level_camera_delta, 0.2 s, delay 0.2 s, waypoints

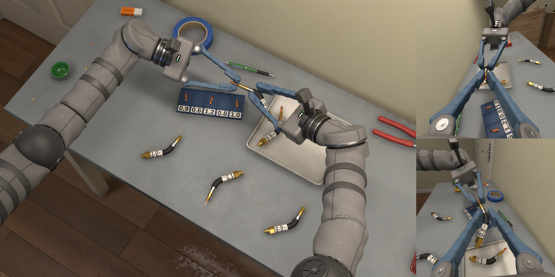R 86 1025 562, -66 35 67, 65 -18 74, 13. L 28 1021 588, 91 24 -33, -40 39 -83, 4. Camera 1177, -3 92 40, 100 3 0

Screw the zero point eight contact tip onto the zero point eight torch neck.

R499500501500500500487 L499500500542511485496
